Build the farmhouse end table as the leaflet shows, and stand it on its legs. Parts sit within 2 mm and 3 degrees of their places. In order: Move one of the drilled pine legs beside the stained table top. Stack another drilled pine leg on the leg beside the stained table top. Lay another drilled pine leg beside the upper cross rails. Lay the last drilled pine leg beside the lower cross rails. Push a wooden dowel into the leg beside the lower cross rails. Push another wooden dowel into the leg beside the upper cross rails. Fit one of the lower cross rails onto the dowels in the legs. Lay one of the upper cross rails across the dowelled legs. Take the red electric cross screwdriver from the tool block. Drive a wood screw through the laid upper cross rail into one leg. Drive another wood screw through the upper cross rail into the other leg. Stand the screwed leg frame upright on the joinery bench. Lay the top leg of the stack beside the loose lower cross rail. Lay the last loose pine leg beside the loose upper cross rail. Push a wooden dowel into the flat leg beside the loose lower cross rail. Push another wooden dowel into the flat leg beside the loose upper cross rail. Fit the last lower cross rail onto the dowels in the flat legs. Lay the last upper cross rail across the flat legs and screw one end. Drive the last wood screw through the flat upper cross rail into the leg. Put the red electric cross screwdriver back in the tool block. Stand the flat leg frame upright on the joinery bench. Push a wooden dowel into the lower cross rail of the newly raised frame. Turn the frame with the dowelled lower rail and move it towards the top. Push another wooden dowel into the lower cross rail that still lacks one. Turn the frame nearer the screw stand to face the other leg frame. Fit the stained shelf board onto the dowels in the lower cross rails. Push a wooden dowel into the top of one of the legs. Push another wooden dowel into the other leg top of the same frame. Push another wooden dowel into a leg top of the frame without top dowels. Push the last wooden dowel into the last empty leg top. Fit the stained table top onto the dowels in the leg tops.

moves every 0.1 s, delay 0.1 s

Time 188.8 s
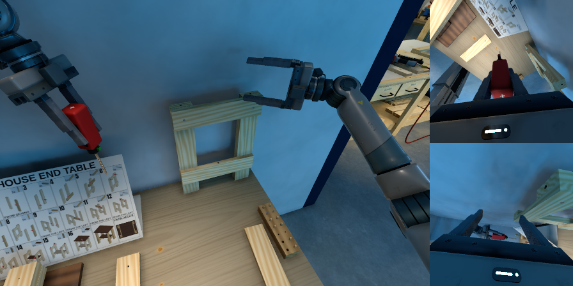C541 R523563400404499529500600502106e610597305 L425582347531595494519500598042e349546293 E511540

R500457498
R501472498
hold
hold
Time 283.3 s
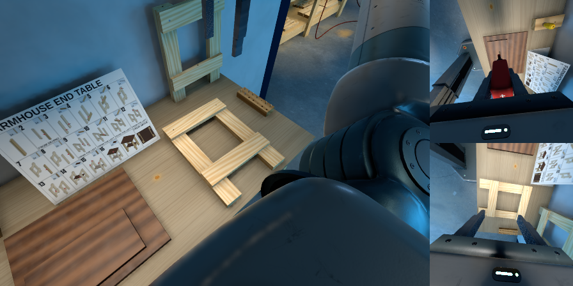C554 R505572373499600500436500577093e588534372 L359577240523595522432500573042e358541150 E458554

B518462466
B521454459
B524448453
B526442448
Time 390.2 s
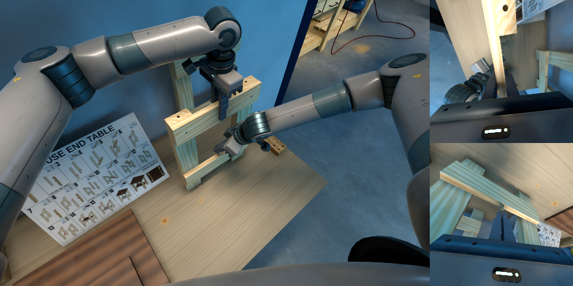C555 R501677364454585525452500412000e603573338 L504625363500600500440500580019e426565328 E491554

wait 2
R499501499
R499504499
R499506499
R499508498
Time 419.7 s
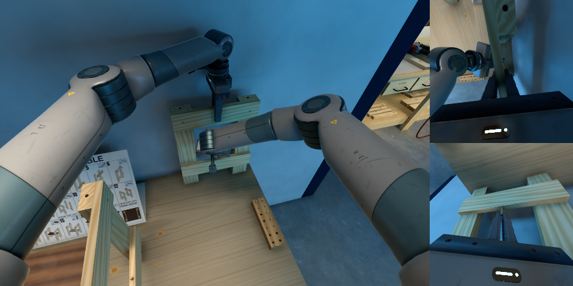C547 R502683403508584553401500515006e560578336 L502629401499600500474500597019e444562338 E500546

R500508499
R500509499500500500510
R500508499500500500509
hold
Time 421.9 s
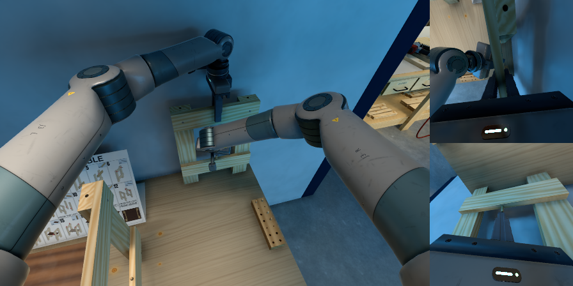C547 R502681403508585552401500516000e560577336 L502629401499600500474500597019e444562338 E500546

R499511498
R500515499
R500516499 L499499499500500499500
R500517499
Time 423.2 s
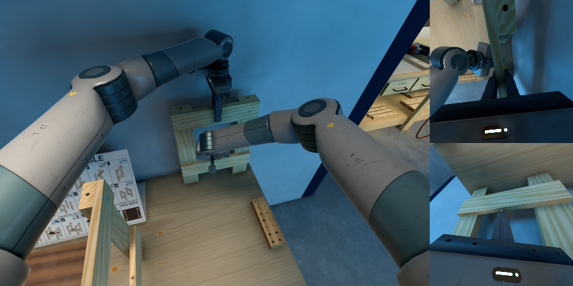C547 R504684404510584553402500517000e560580336 L504629402499600500476500597019e446562340 E501547

E581579
E580578
E557556
hold
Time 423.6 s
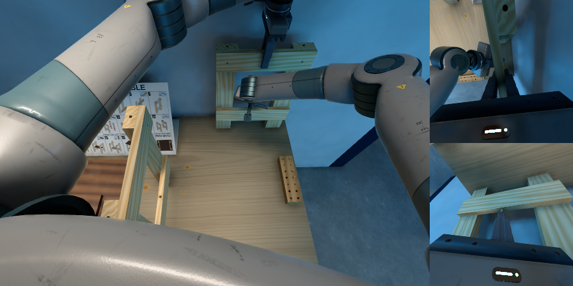C564 R557678399525584548411500546000e589574317 L556623397499600500505500600019e482556355 E518564

L499499500
hold
hold
hold
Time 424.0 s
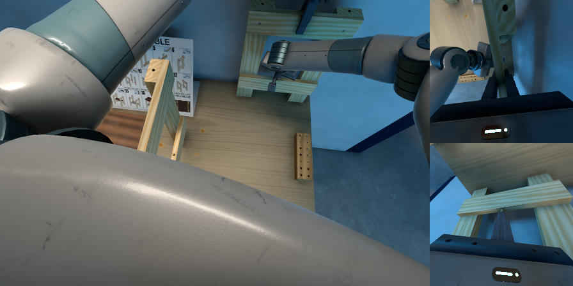C568 R568677396528584546415500552000e595572312 L567622394499600500512500599019e490555357 E522568

hold
R499509499
R499504499
R499499499
R499494498
R496490494
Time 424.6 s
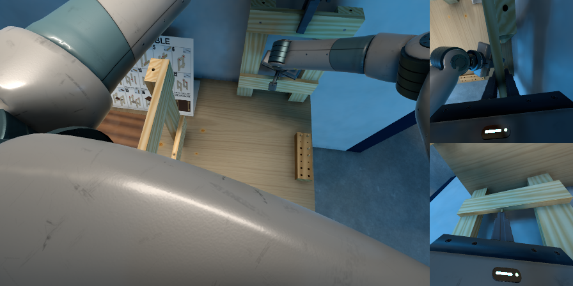C568 R568677395528585545414500552000e595571311 L567621393499600500512500599019e490554356 E522568

R493486489
R487482480
R483480472
R480482468
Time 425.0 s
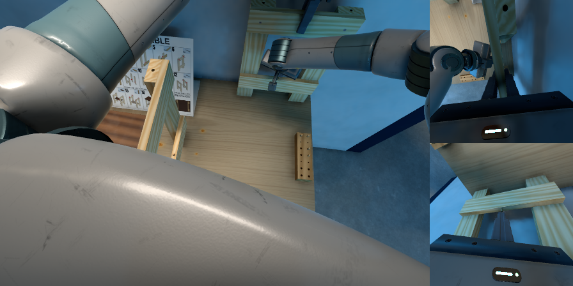C568 R565672390527585545414500552000e598568310 L567621393499600500512500599019e489554356 E522568

R479487465e505489500
R476493459e503492500
R472496452
R471496445
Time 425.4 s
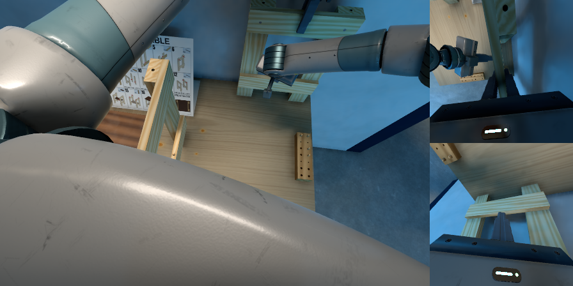C568 R558669379527585546414500552000e600564310 L567621393499600500512500599019e489554356 E522568

R475494441499500500500 L499498499
R490486443497500501500 L499494499
R507477447495500503500 L498488498
R526467451494500504500 L495483495500502499500
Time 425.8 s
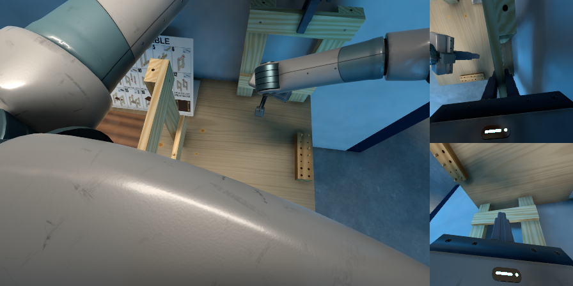C568 R553666361526586544414500552000e604562309 L567621393499600500513500599019e490554356 E522568

R539459453492500504500 L491478490500504500500
R548454451491500505500 L482479481501509500500
R552450450491500505500 L473479472502514500500
R554449449491500506500 L462485463501520499500e450501516
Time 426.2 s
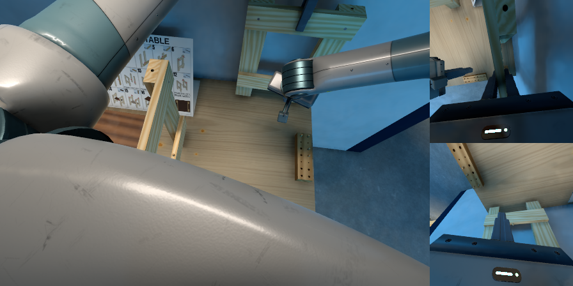C569 R566653346522590537414500551000e621549298 L562617388499600500520500598019e482553359 E522568

R554449450490500506500 L456489455500524500500e449501515
R554449451490500506500 L456492448500527500500e450504512
R555449450490501505500 L460494443500528501500e459502509
R555448450490501505500 L469494438500529501500e468501506
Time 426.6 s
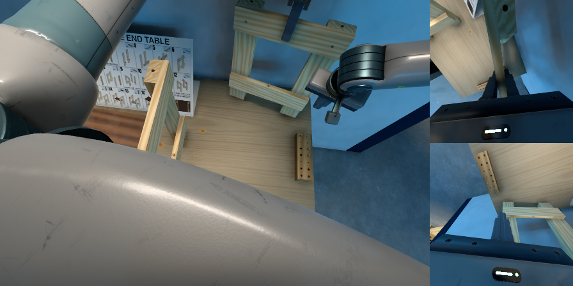C569 R584638332516595528414500551000e641535279 L550616374500600501546499589019e466554363 E522568

R555448450490501505500e543461420 L478494433500530500500e480502502
R555448450490500506500e538466416 L485494430500531499500e490502501
R555447450490500506500e533471414 L490494429500531499500e498502500
R554448450490500506500e528480413 L492494429500531499500e505502499
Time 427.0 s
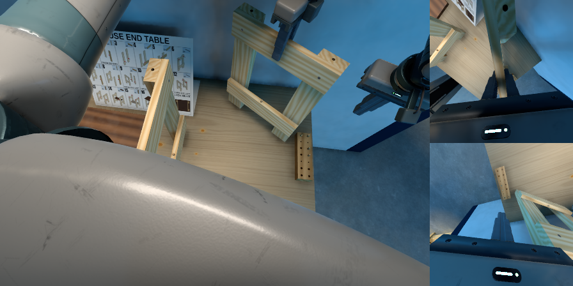C568 R601622317511598518414500551000e653523254 L544616355500600501573499569019e460554364 E522568

R554448450490500506500e522488415 L493495429500530500500e511502498
R553448451490500506500e517495419 L494495429500531500500e516501497
R552448451491500506500e512500425 L494495429500531500500e521501497
R548452455491500505500 L494495429500531499500e522502496
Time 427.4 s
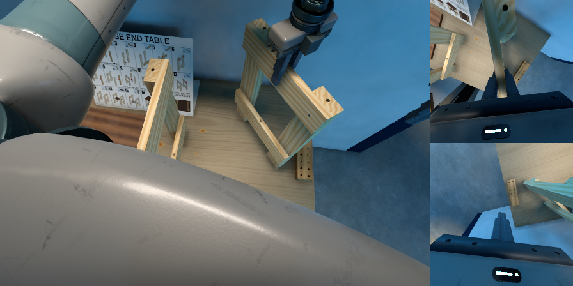C568 R618606303505600508414500552000e660521227 L542616333500600501591500541019e464555364 E522568

R542458461492500505500 L493495430500530499500e527502494
R531467470 L493495430500530499500e532501492
R521476479496500502500 L492495432499529500500e535500491
R512485488 L493496440499526500500e534500490
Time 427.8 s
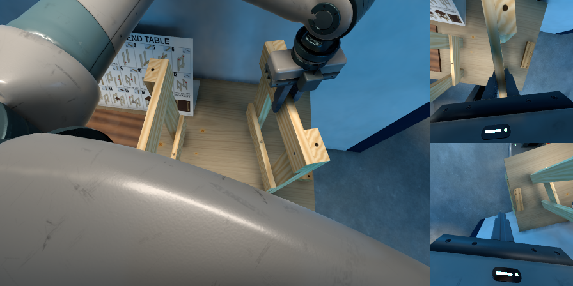C568 R630596293500600502414499552000e661522213 L541616312500600502600500509019e473556362 E522568

R506492494498500500500 L494497450499522500500e528500492
R501496497 L496501466500514499500e519504494
L497504480500508498500e510506496
L498504491e502506499
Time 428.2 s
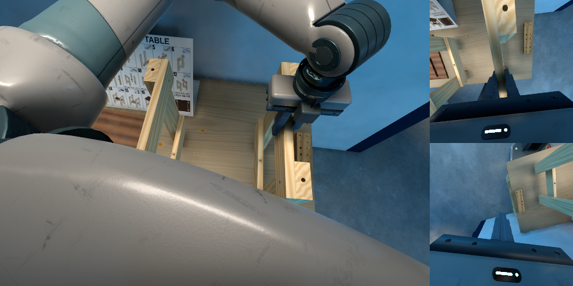C568 R631594292500600500414500552000e661522212 L540617300500600501599500490019e481557360 E522568

Le499504500
Le499501500
Le500497500
hold
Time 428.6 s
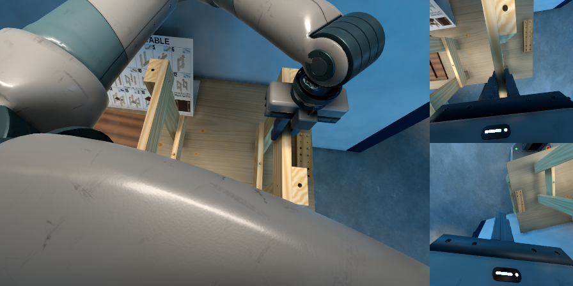C568 R631594292500600500414500552000e661522212 L540619299500600501599500489019e482559359 E522568

hold
hold
hold
hold
hold
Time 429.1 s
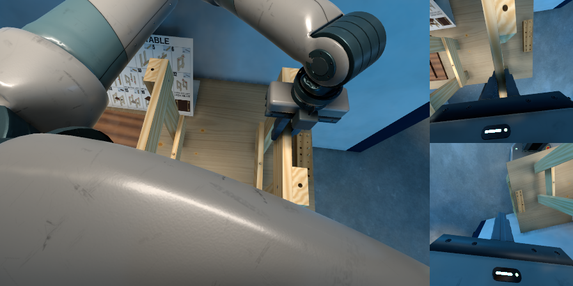C568 R631594292500600500414500552000e661522212 L540619299500600501599500489019e481558360 E522568

R497498499
hold
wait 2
L497498498
L496501498
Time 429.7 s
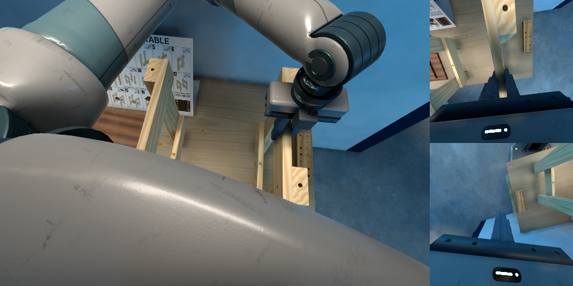C568 R631593292500600500414500552000e661522212 L540619299500600501599500489019e481558360 E522568

L496502498
L497501498500501499500
L498500498
hold
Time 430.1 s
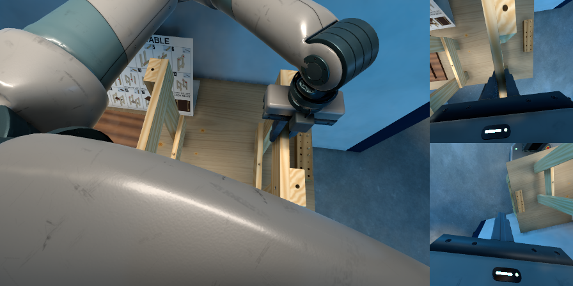C568 R631593292500600500414500551000e661522212 L539621299500600501599500488019e481560360 E522568

L498497499
L498496499
hold
hold
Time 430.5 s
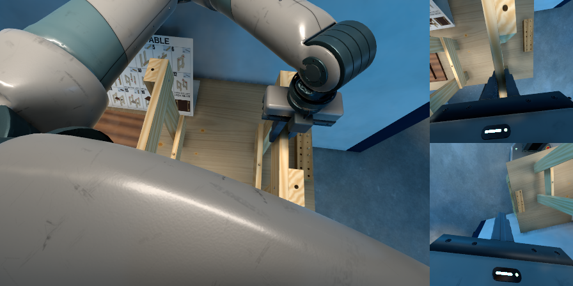C568 R631593292500600500414500552000e661522212 L539621299501600501599500488019e481560360 E522568

L499500499500500500510
L499500499500500500503
hold
hold
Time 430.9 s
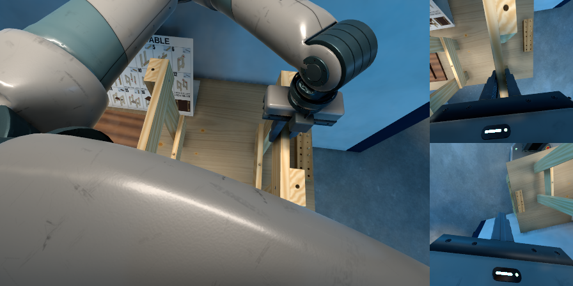C568 R631594292500600500414500552000e661522212 L539621299501600501599500488022e481560360 E522568

L498501500500500500511
hold
hold
hold
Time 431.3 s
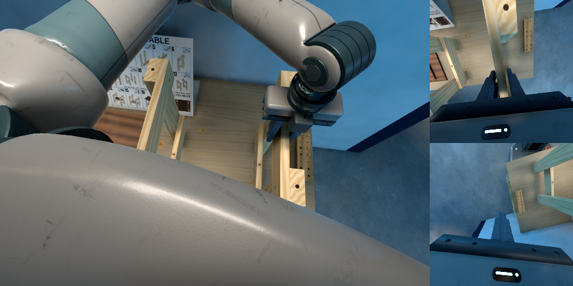C568 R631594292500600500414500552000e661522212 L539622299500600501599500488033e481560360 E522568

L498498499501500499520
L499494499
L499487499
L499475499500500500500
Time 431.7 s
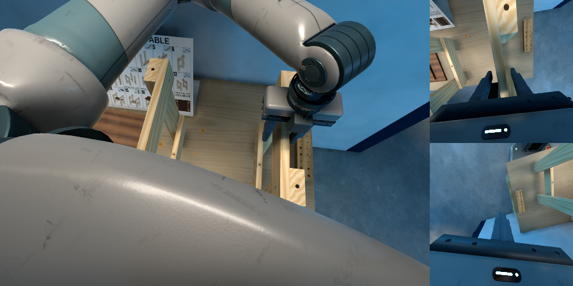C568 R631594292500600500414500552000e661522212 L539620299501600501599499488053e481559360 E522568

L498463499
L498453499
L498449499
L498450499
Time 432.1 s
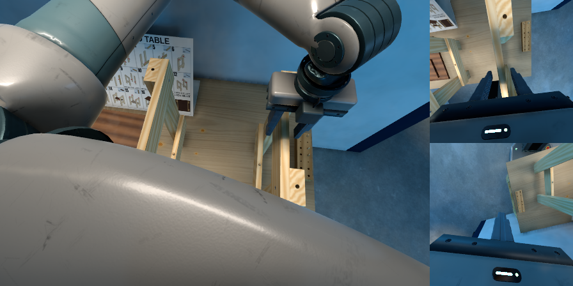C568 R631594292500600500414500552000e661522212 L539608299501600501599499488053e482550360 E522568

L499455499
L499464499
L498473499
R498499500 L498484500
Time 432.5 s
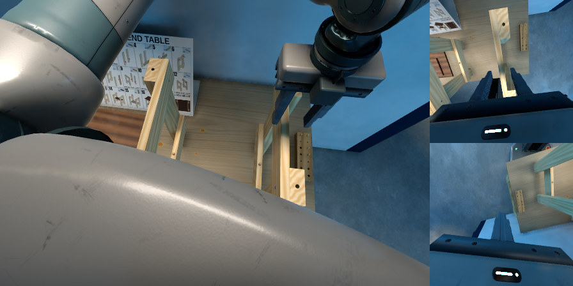C568 R631593292500600500414500552000e661522212 L539596299501600501599499488053e483541360 E522568

hold
hold
hold
L498499499
hold
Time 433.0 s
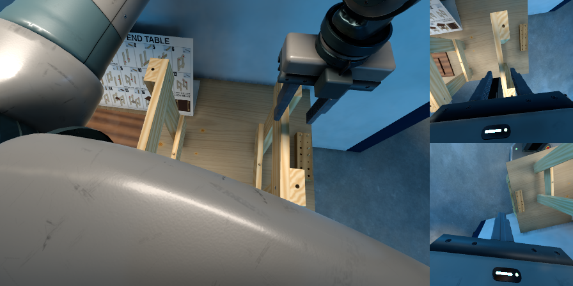C568 R631594292500600500414500552000e661522212 L539594299501600501599499488053e482540360 E522568

hold
B498502499
B495506498
B491512497
B487517497
B483521496
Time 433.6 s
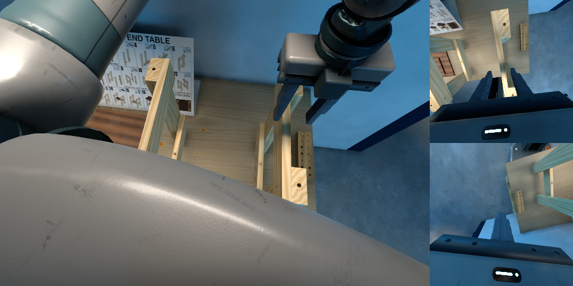C568 R630594292500600500414500552000e658522212 L538594299500600501599500488053e480540359 E522568

B480525494
B477530493
B474534492
B470538491
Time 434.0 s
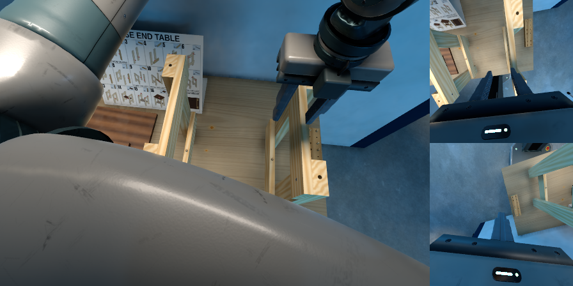C568 R631594292500600500414500551000e658522211 L539594299501600501599499488053e480540359 E522568

B467542490
B465545489
B463548489
B460551488
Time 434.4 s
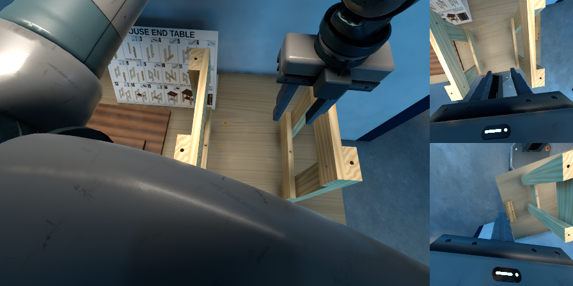C568 R631593292500600500414500552000e658522211 L539594299501600501599499488053e479540359 E522568

B458554488
B457556487
B456558486
B454559486
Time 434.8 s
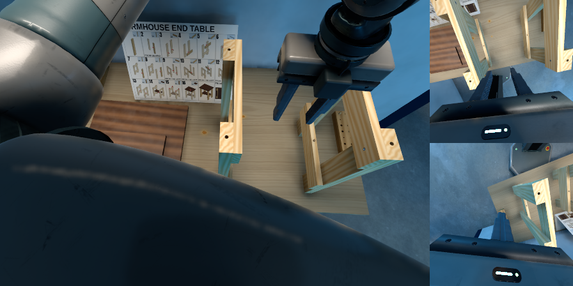C568 R631594292500600500414500552000e657522211 L539594299501600501599499488053e479540359 E522568

B453560486
B453561486
B453561486
B453561486
